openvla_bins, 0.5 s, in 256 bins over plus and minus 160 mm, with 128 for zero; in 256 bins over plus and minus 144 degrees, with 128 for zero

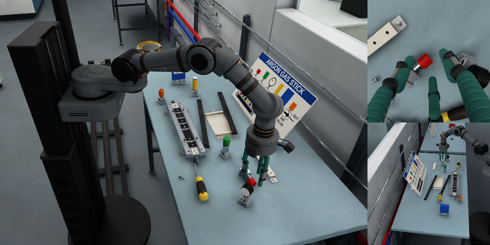R 250 188 1078, 1 81 59, 38 55 -75, 52. Base. Camera 846, 0 -81 -59

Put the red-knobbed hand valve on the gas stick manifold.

128 130 129 128 128 128 105 128 128 128
